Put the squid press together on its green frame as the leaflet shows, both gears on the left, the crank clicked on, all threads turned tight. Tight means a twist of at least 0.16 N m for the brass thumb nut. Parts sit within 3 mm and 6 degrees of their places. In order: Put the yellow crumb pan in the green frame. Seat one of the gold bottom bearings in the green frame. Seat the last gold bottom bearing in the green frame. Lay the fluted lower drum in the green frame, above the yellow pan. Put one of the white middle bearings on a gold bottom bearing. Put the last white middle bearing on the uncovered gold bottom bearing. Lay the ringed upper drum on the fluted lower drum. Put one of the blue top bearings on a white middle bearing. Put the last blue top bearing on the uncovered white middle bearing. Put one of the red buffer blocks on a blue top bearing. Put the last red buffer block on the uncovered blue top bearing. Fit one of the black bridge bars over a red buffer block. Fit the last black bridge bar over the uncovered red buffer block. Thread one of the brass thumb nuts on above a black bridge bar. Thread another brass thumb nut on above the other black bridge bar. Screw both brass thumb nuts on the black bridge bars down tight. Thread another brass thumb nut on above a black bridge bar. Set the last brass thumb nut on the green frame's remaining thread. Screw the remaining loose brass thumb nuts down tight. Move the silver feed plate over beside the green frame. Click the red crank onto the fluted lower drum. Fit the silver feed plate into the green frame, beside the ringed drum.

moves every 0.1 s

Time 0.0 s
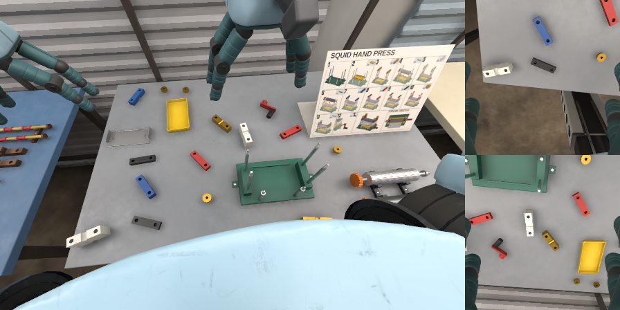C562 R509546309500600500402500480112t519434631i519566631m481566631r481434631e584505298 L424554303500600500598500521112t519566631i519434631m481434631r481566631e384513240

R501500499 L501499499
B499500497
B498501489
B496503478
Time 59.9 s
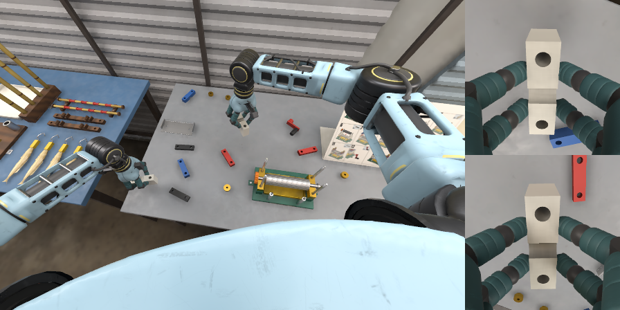C562 R507631358500600500410500457017t518484629i519517630m481517630r481484630e572563316 L412663311500600500484500599017t518517630i519483630m481483630r481517630e385582244

R446464498500486500500 Lt500480491
R456476498500490500500
R472486498
hold
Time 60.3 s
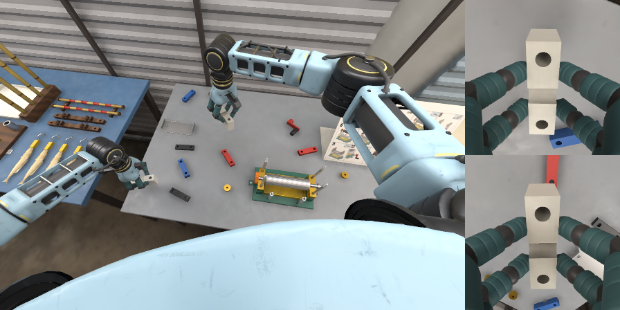C562 R493623358501600499415500448017t518484629i519517630m481517630r481484630e559560319 L413663311500600500484500599017t518517630i519483630m481483630r481517630e385582244

hold
hold
hold
hold
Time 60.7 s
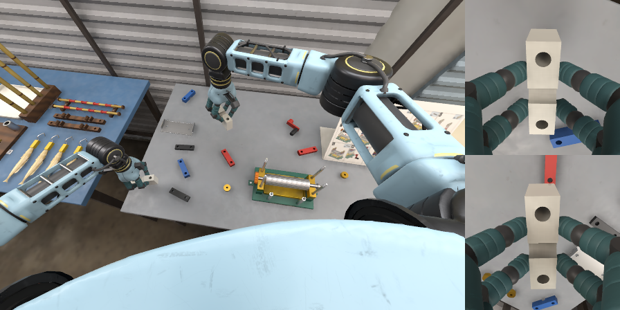C562 R492623358500600500415500448017t518484629i519517630m481517630r481484630e558560319 L412663311500600500484500599017t518517630i519483630m481483630r481517630e385582244

B499500497
B497500489
B495500477
B492500465
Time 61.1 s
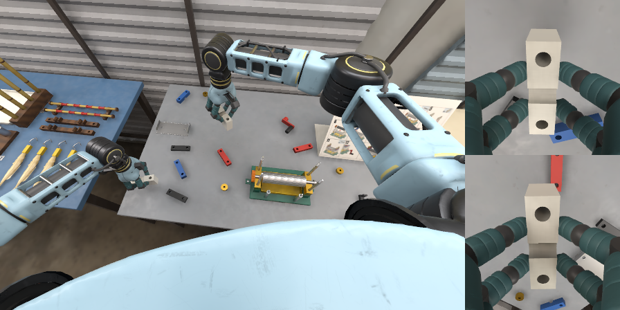C562 R493623358500600500415500448017t518484629i519517630m481517630r481484630e557560320 L413663310500600500484500599017t518517630i519483630m481483630r481517630e385582242

B489500454
B487500445
B485500437
B484501431
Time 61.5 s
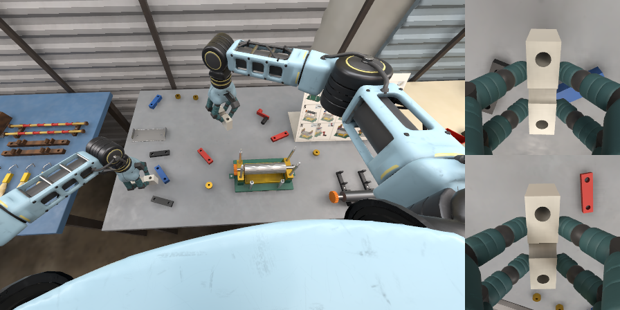C562 R493623358500600500415500448017t518484629i519517630m481517630r481484630e555560321 L413663310500600500484500599017t518517630i519483630m481483630r481517630e384582241

B483501426
B482501424
B482500425
B483500427
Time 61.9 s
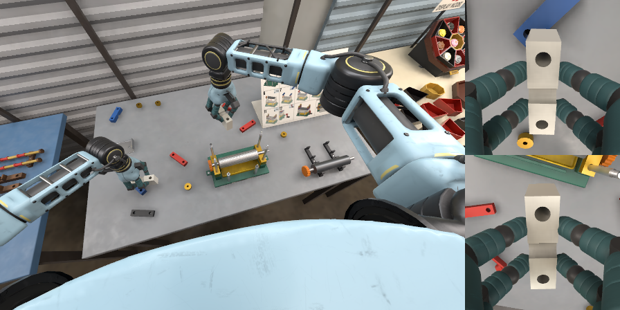C562 R493623358500600500415500448017t518484629i519517630m481517630r481484630e555560321 L413663310500600500484500599017t518517630i519483630m481483630r481517630e384582241

B484501431
R500499499t500519491i500467480 B485501437
B487500445
B489500454
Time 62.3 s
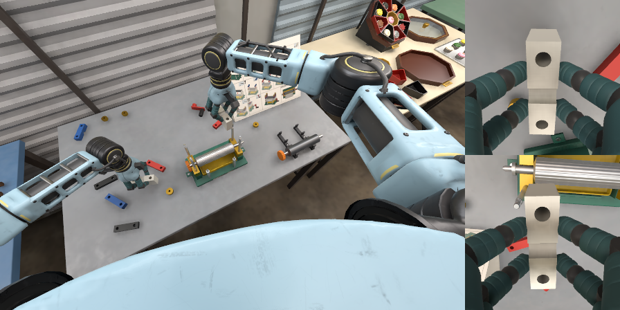C562 R492623358500600500415500448017t518483629i519517629m481517630r481483630e556560320 L412663311500600500484500599017t518517630i519483630m481483630r481517630e384583242

B492500464
B495500476
B498500489
hold
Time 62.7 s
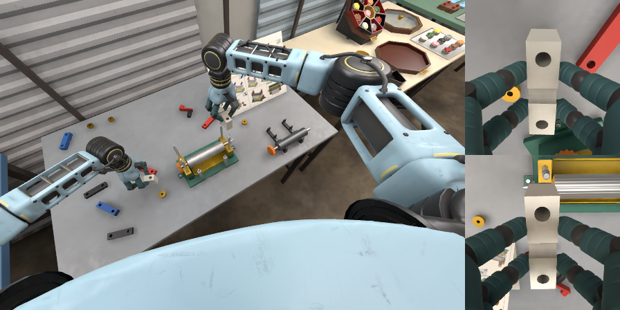C562 R492623358500600500415500448017t518483629i519517629m481517630r481483630e557560319 L412663311500600500484500599017t518517630i519483630m481483630r481517630e385583244

hold
hold
hold
hold
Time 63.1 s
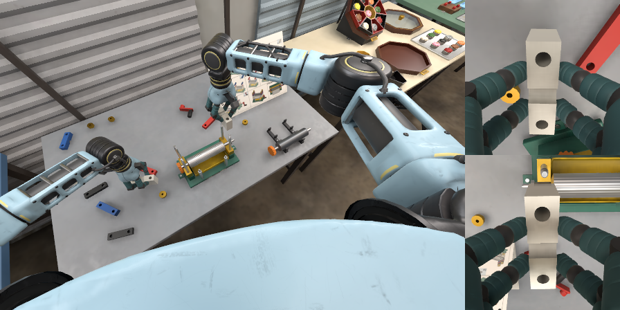C562 R492623358500600500415500448017t518483629i519517629m481517630r481483630e558560319 L413663310500600500484500599017t518517630i519483630m481483630r481517630e385582243

hold
L501499499
hold
hold
hold
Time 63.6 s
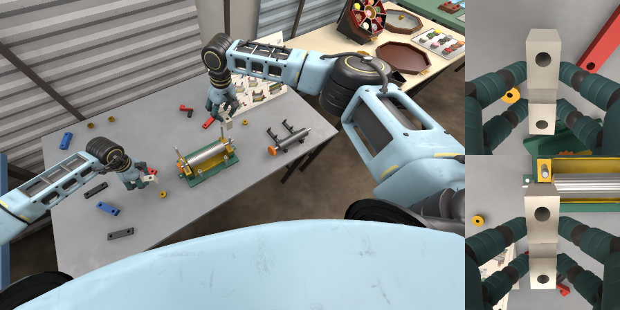C562 R492623358500600500415500448017t518483629i519517629m481517630r481483630e558560319 L412663310500600500484500599017t518517630i519483630m481483630r481517630e385582243

R511500498 L509490502500506500500
R520503498 L518479505500514500500
R525507498 L530464510500527500500
R525509498 L539452514500539500500
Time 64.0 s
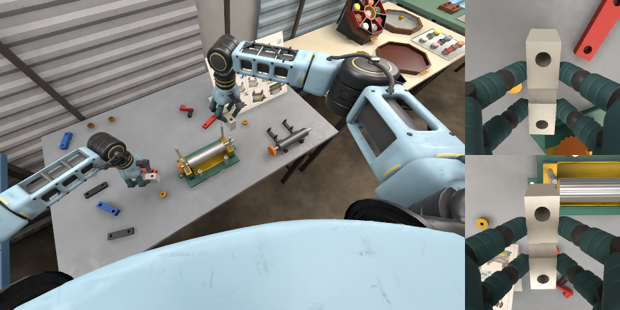C562 R497624358500600500415500448017t518483629i519517629m481517630r481483630e563560319 L417658312500600500497500600017t518517630i519483630m481483630r481517630e385582246

R518507499 L545443517500551500500
R511504499 L548439518500558500500
L549439519500559500500
L549443518500556500500
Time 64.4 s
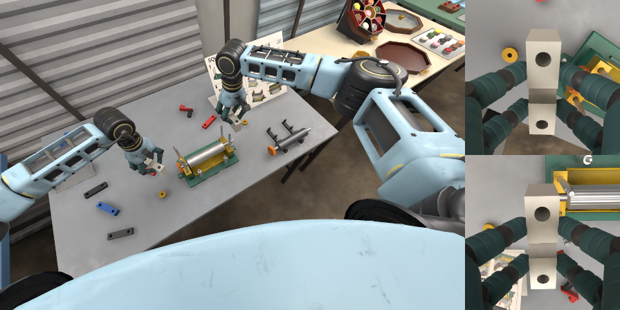C562 R501626358500600500415500448017t518483629i519517629m481517630r481483630e565561318 L431639318500600500554500584017t518517630i519483630m481483630r481517630e387579255

L544454515500545500500i500534479m500535478
L537466513500532500500
L525479508500518500500
hold
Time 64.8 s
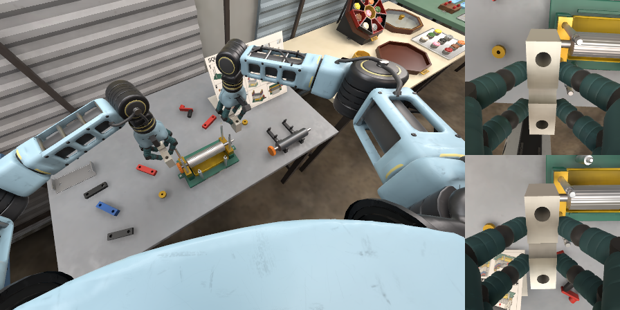C562 R501626358500600500415500448017t518483629i519517629m481517630r481483630e565561318 L444627323500600500584500555017t518517630i519484630m481483630r481517630e393576266

hold
hold
hold
hold
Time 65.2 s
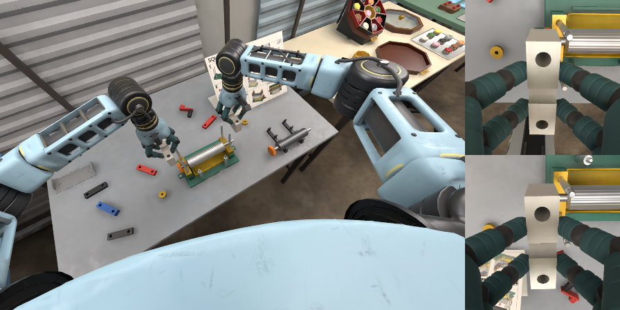C562 R501626358500600500415500448017t518483629i519517629m481517630r481483630e566561318 L445626323500600500585500553017t518517630i519484630m481483630r481517630e394576267

R493500494500500501500 L508501504
R485502489 L515502509500500499500
R481504487500500502500t500519492m500465478 L517505511
R482507488 L515508510
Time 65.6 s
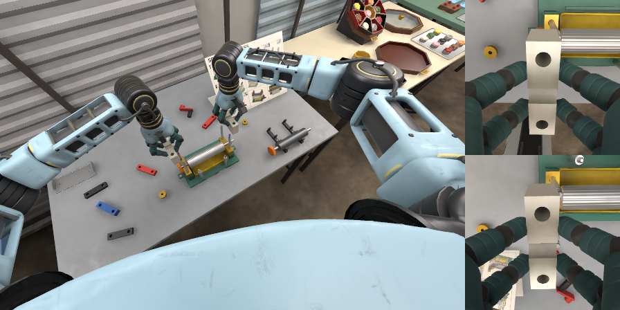C562 R497627356499600500415499448017t518483629i519517629m481517630r481483630e564562318 L448627326500600500585500553017t518517630i519484630m481483630r481517630e397577269

R488510491 L510511506
R494513494 L505513502
R498515496 L502515499
R500516498 L501516498500500500500
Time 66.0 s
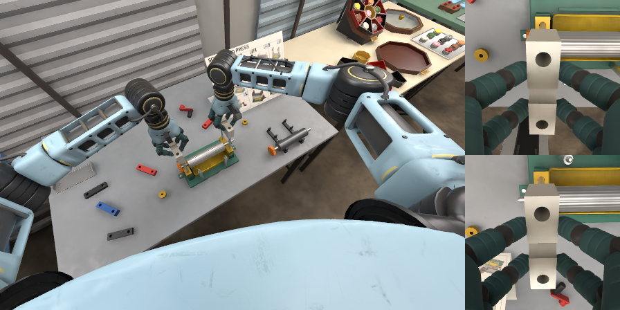C562 R494631354499600500415499448017t518483629i519517629m481517630r481483630e562564317 L450631328501600500585500553017t518517630i519484630m481483630r481517630e399578271

R500521498 L501521498
R500527499 L501527499
R501534499 L501535499
R500540499e489516495 L500540499
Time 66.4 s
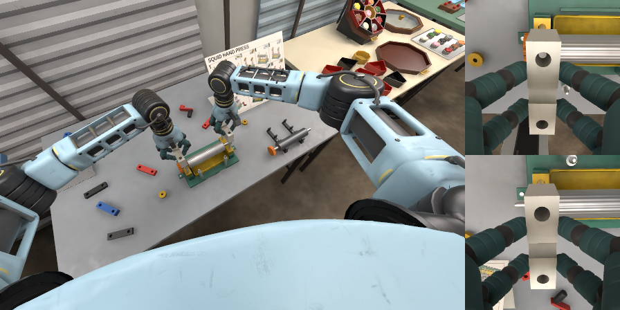C562 R494639354498600499415498448017t518483629i519517629m481517630r481483630e560568317 L451640328501600499585500553017t518517630i519484630m481483630r481517630e400581270

R501542498e488516495 L500542499
R501542498 L500541498
R500535498 L501534498
R501526499 L500525498
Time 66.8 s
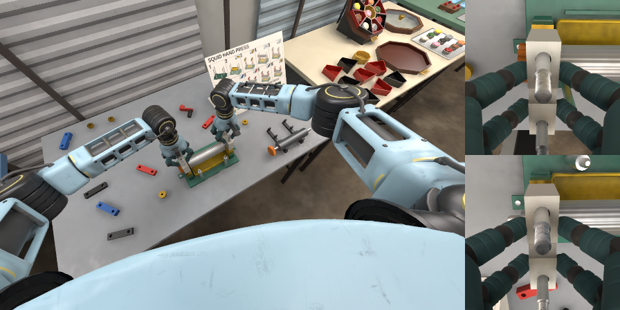C562 R494653354499600499415498448017t518483629i519517629m481517630r481483630e556573315 L451653327501600499585500553017t518517630i519484630m481483630r481517630e403585269

R500514499 L501514499
hold
hold
R501500498 L500500498
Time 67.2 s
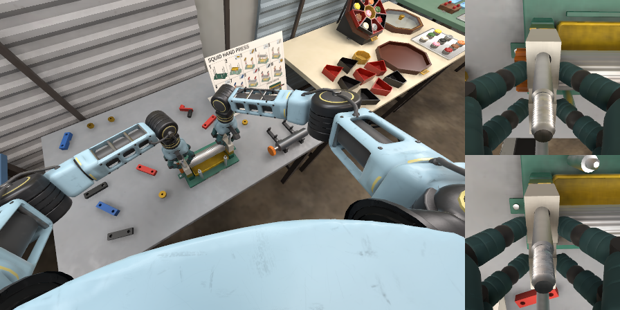C562 R494657354499600500415499448017t518483629i519517629m481517630r481483630e555575314 L451657328501600500585500553017t518517630i519484630m481483630r481517630e404587269

hold
hold
Rt500510496i500482492m500481491r500518492 Lt500490497i500519492m500519492r500481492
Rt500499500i500500501m500499500r500499500 Lt500499500i500499500m500499500r500499500
